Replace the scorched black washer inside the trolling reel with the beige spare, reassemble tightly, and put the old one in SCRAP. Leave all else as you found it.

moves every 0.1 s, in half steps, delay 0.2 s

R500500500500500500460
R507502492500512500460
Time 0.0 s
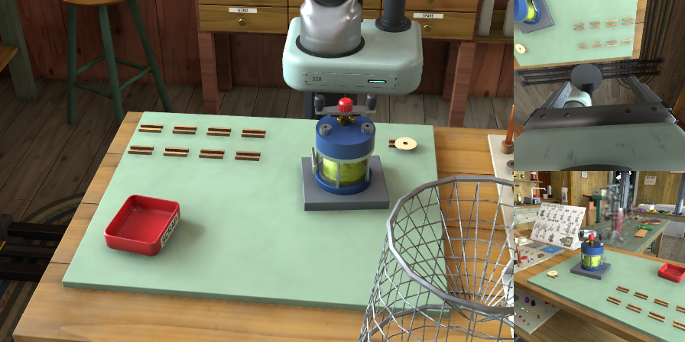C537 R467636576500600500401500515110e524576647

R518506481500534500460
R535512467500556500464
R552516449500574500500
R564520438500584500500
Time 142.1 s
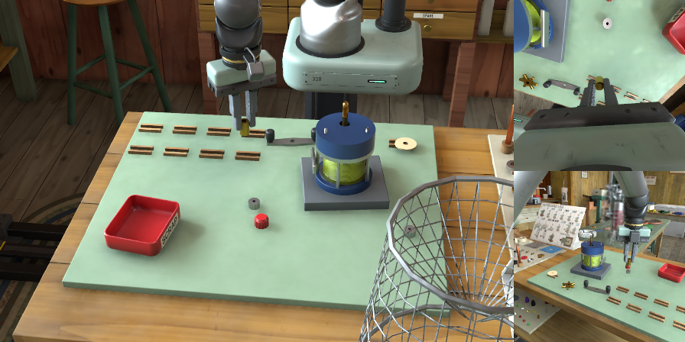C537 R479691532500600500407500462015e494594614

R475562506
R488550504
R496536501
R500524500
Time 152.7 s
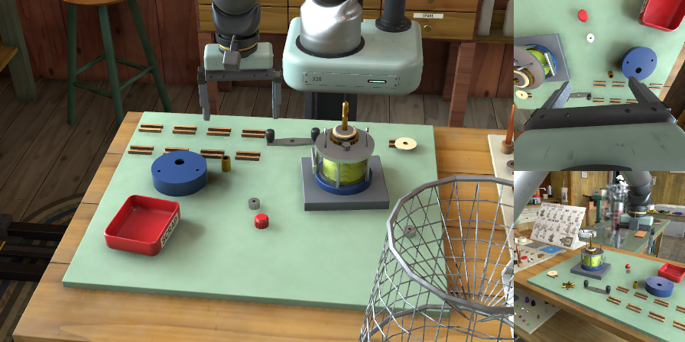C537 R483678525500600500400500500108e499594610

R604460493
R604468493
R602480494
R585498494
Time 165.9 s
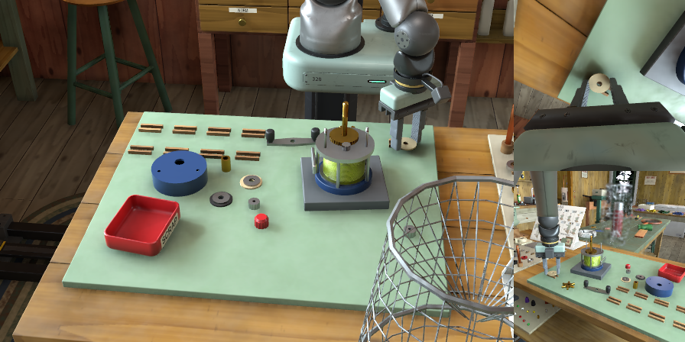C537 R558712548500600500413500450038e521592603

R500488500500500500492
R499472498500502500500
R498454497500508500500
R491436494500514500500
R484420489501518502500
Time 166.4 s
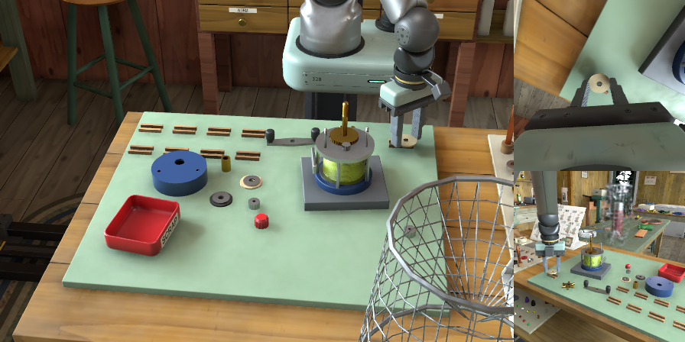C537 R558709547500600500413500451038e521591605

R476412481501520502500
R465414473500522500500
R452420466500524500500
R445428459500524500500
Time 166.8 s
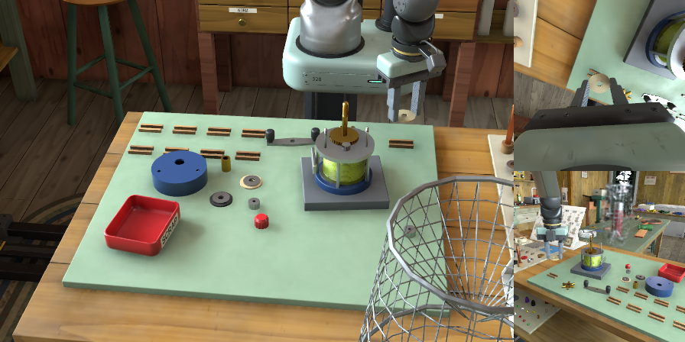C537 R554692545500600500407500462038e522586614

R440440452500522500500
R433450447500522500500
R429460445500522500500
R427470445500522500500e470520470
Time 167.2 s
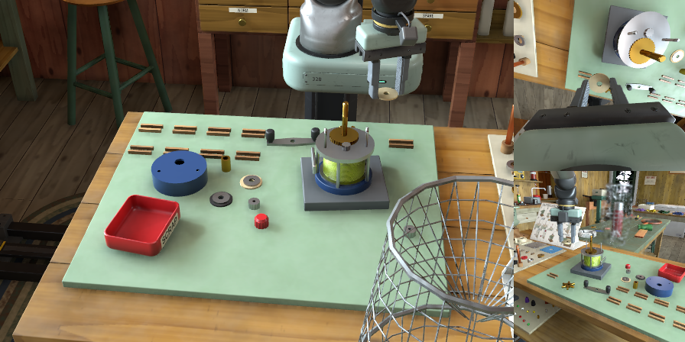C537 R543676536500600500402500479038e520585617

R438484454500520500500
R457498465500516500500
R477504479498510501500
hold
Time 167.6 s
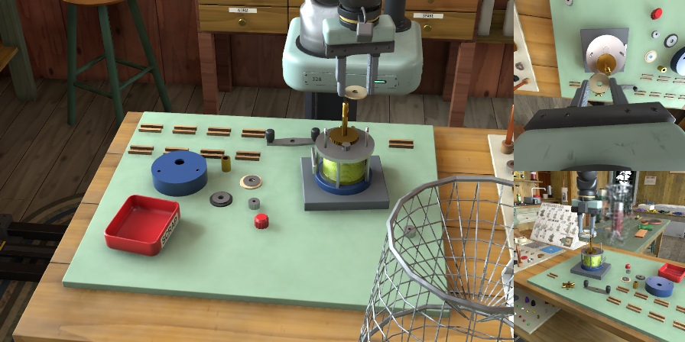C537 R527669524501600500400501497038e514589610

hold
hold
R500500500
hold
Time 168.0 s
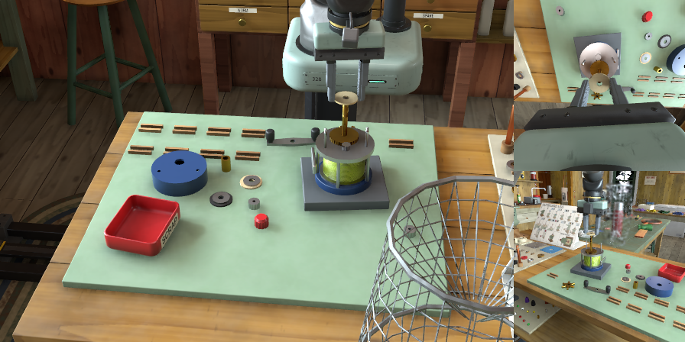C537 R525670522500600500400500500038e513590609

R500504500
R499510498
R499514498
R500518500
R500528500
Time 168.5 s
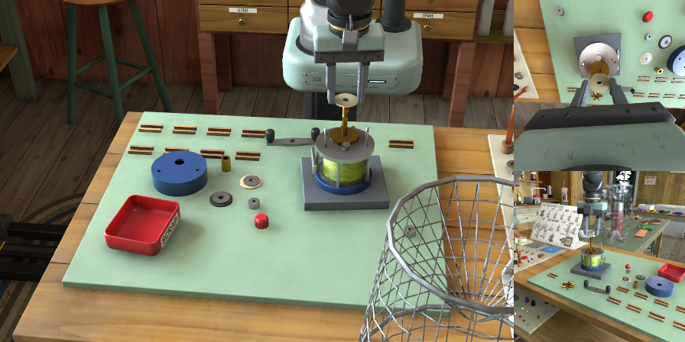C537 R525671522500600500400500500038e513590609

R500542500
R500550500
R500552500
R500544500
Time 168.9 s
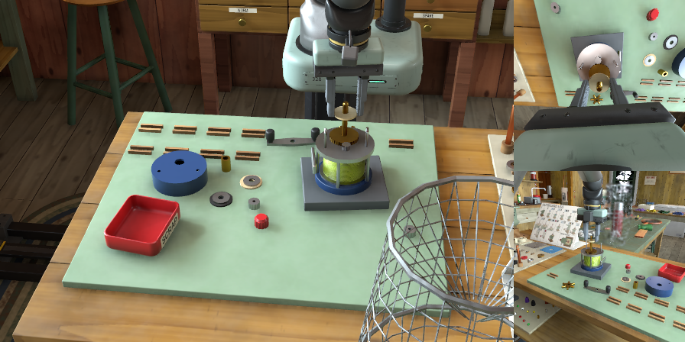C537 R525679522500600500400500500038e513591607

R502532499
R500520500
R500510500
R500504500
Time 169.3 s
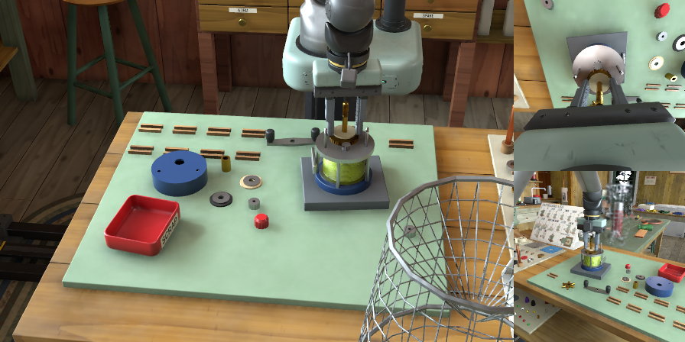C537 R525687522500600500400500500038e512593604

hold
hold
R500502500500500500510
hold
hold
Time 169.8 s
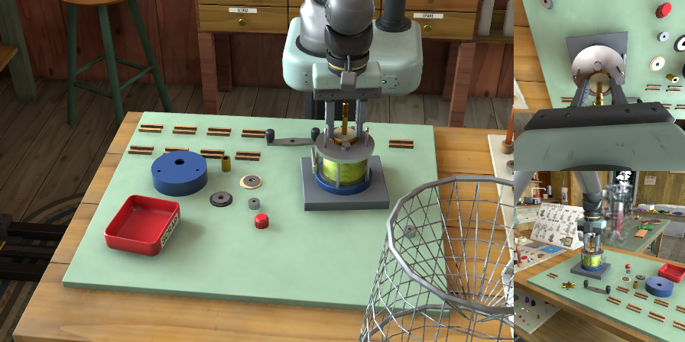C537 R525688522500600500400500500038e512593604

hold
R500496500
R500486500
R500466500
R500446500
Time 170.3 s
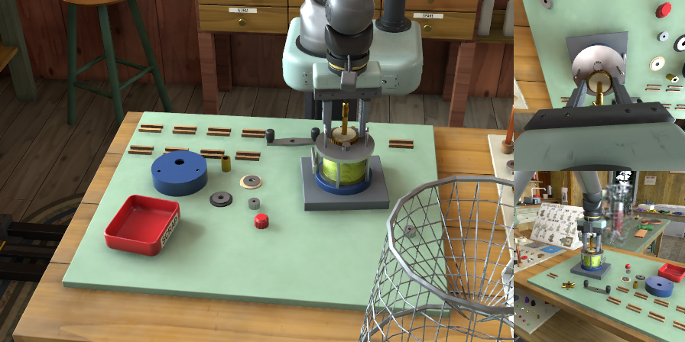C537 R525688522500600500400500500048e512593604

R500434500
R500428500
R492434499501502502500
R478450497501506502500
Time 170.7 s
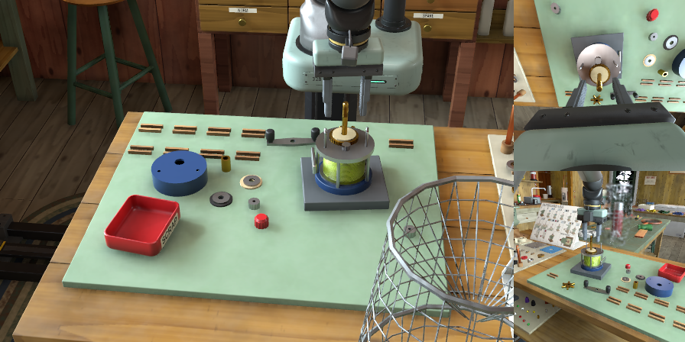C537 R525675522500600499400500500048e513591607

R456476491500508500500
R432504486500512500500e470512490
R417528482502514499500
R412540483500514500500
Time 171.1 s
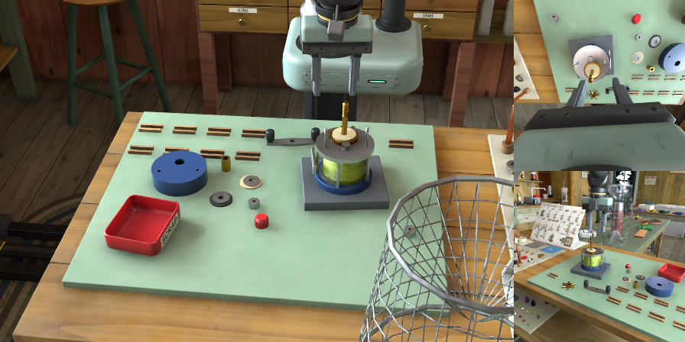C537 R518667520499600500400499505048e513590609

R415548483500514500500
R417552482500514500500
R420558482500514500500
R422560486498516501500
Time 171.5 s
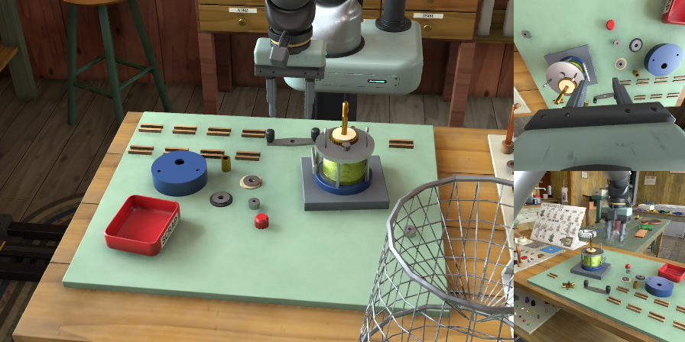C537 R499676517500600501401500516048e505595605

R425564486498516501500
R428566486500514500500
R435570486500514500500
R443572487498514501500
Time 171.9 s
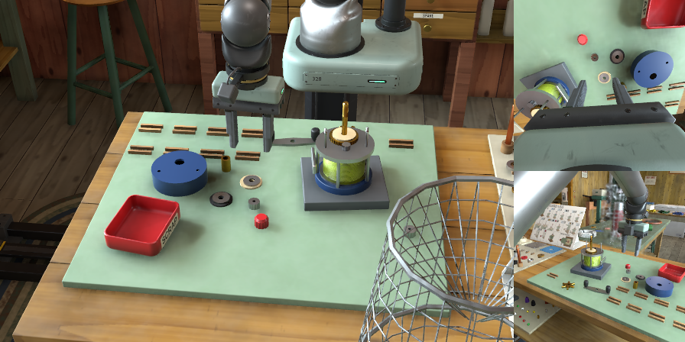C537 R480691513500600500404500529048e495605597

R457564492498512501500
R475550496500510500500
R490530497500506500500
R498512497
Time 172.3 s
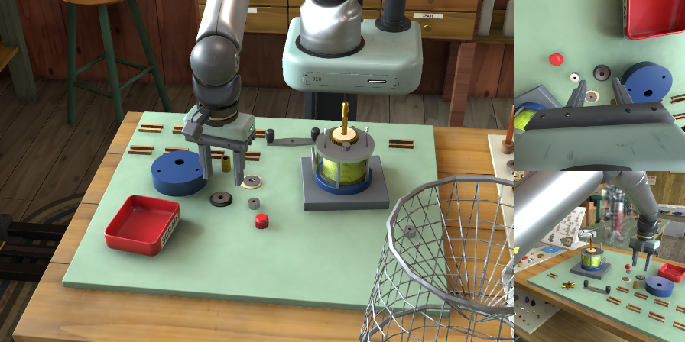C537 R471704511500600500407500537048e491611593

R500502500
hold
hold
R502518499500502500496
R502534499
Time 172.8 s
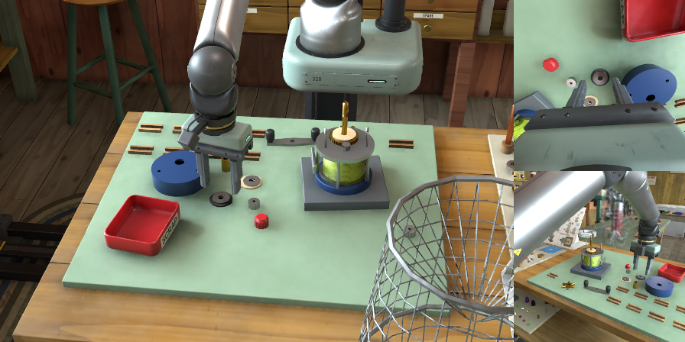C537 R470707511500600500408500538048e490613592

R502532499500500500500e491514494
R500518500
R500510500
hold
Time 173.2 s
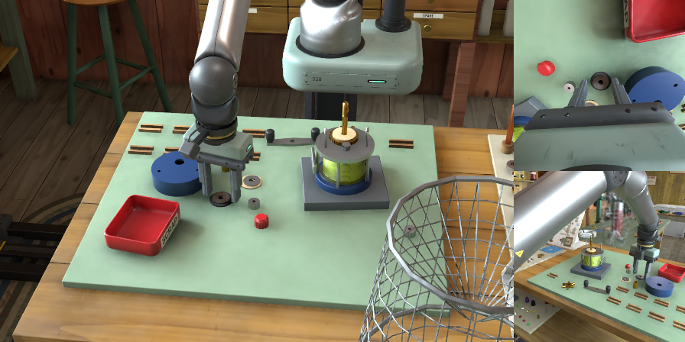C537 R470712510500600500408500539044e489616590

hold
hold
R500500500500500500478
hold
hold
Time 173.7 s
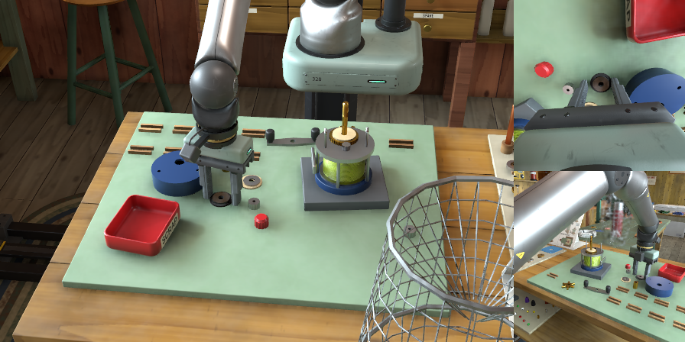C537 R470713510500600500408500539044e489616590

hold
R500494500
R500486500500500500493
R500476500
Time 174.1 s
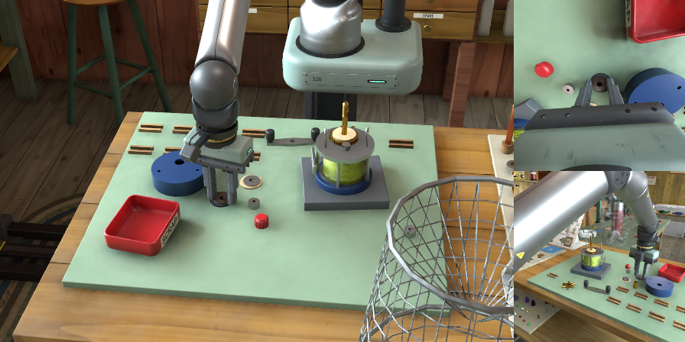C537 R470713510500600500408500539028e489616590

R500468500
R500472500
R500486500
hold
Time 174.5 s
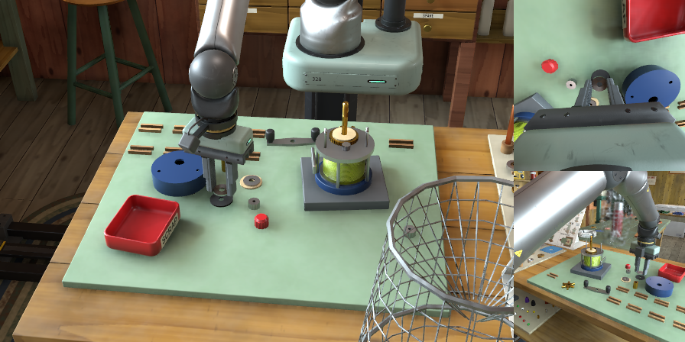C537 R470707510500600500408500539028e490614591

R500500500
hold
R503490500500498500500
R508472501500494500500
R526450505500490500500
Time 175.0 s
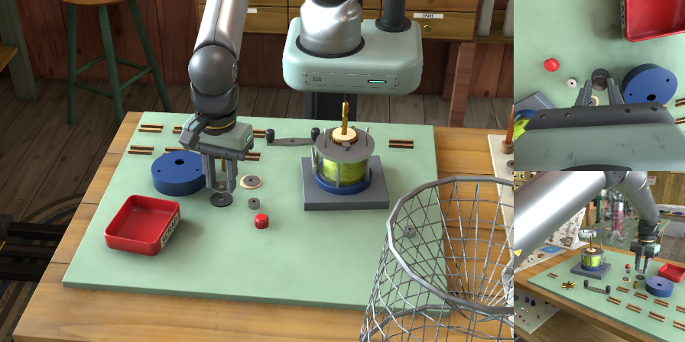C537 R470706510500600500408500539028e490614592

R550432510500486500500
R568424514500484500500
R578426517500482500500
R586432518502482499500
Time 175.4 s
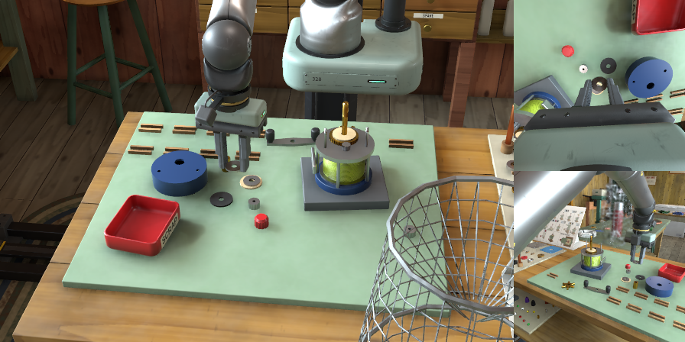C537 R478694512500600499405500530028e493608595

R592436519502484499500
R593442518500484500500
R596444518500484500500e535468527
R596450518502484499500e532474523
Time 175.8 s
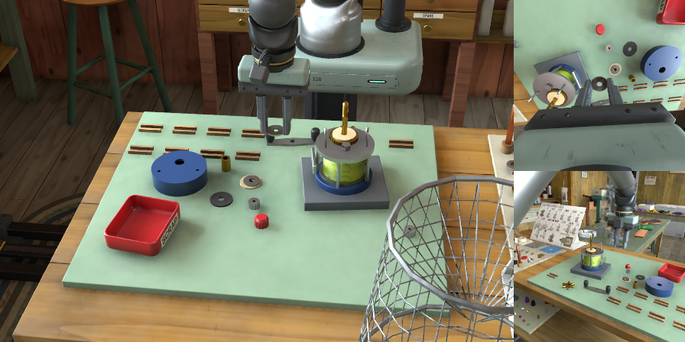C537 R497679516500600500402500518028e502597602

R597458520502482499500e533478521
R585474517500484500500
R560494513500488500500
R533506508
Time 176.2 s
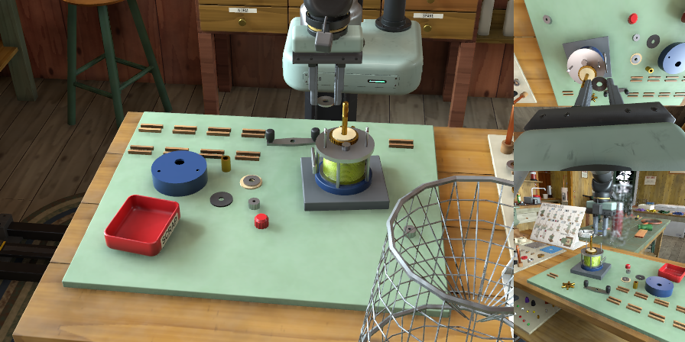C537 R519669520500600500400500505028e510591608

R514504502500498500500
R503500500500498500500
hold
hold
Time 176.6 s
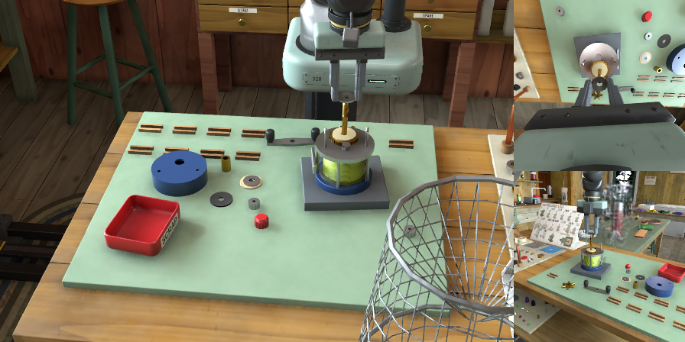C537 R525670522500600500400500500028e513590609

R499506498
R499512498
R499514498
R500516500
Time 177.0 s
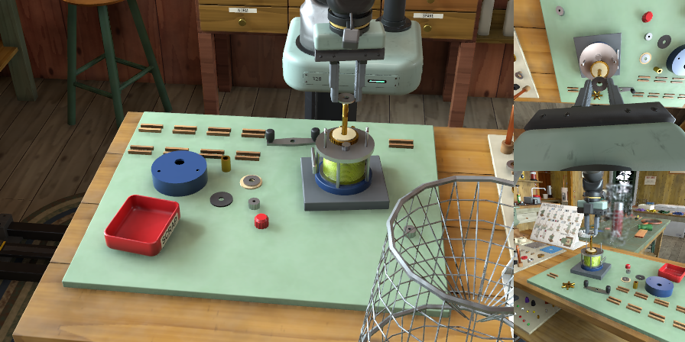C537 R525670522500600500400500500028e513590609

R500528500
R500540500
R500548500
R500550500
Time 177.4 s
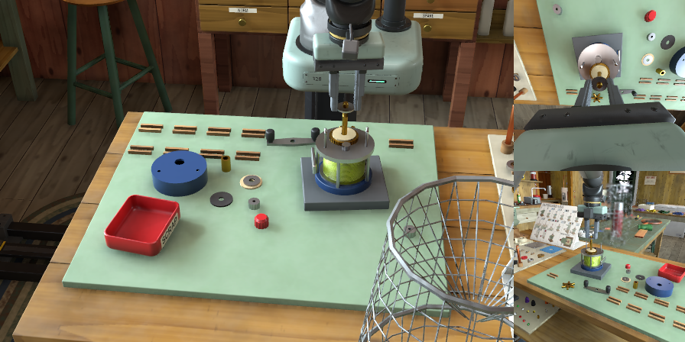C537 R525676522500600500400500500028e513591608

R500542500
R500530500
R500518500
R500510500
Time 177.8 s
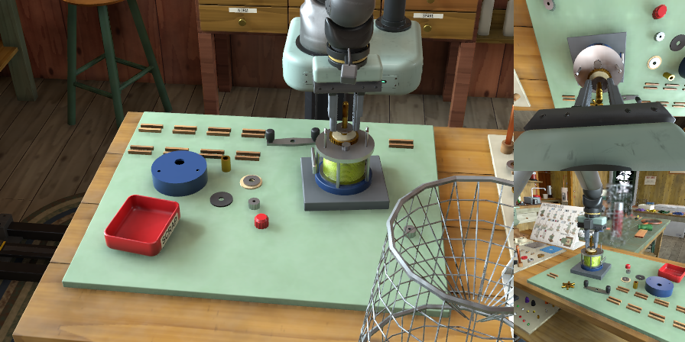C537 R525685522500600500400500500028e512593605

R500504500
hold
hold
R500500500500500500522
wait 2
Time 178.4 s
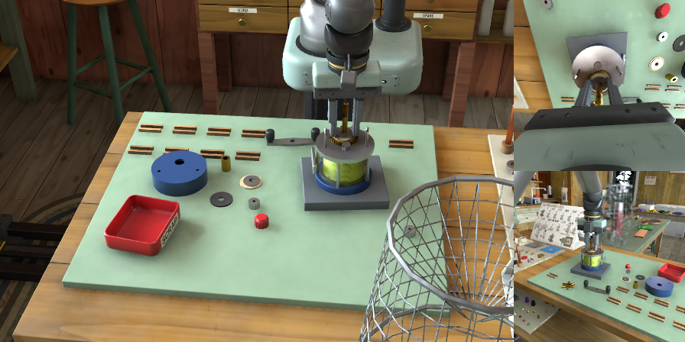C537 R525687522500600500400500500028e512593604

hold
R500496500
R500486500
R500468500
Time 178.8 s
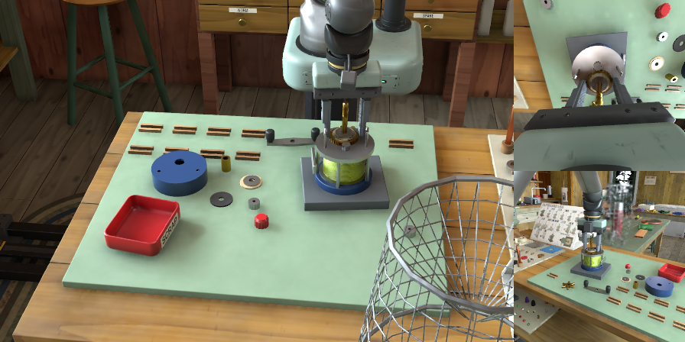C537 R525687522500600500400500500050e512593604

R500450500
R501436502
R502430499
R493436500500502500500
